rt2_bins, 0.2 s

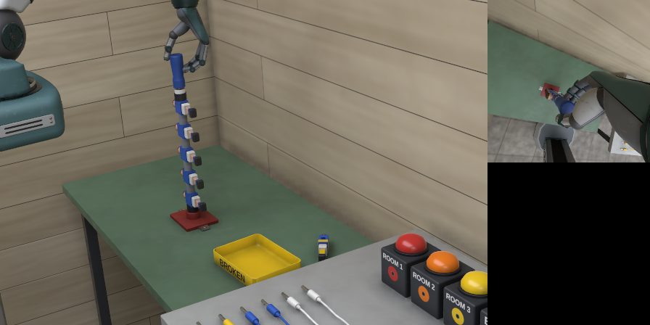R 541 262 1123, -53 28 -80, 71 -36 -60, 35, tips 15 22 124, 21 71 125, 4 72 125. Base. Camera -279 -1469 1600, 46 81 -37, 85 -52 -8

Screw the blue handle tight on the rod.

0 129 127 128 127 127 37 201 129 129 128 128 128 128 128 128 128 128 128 128
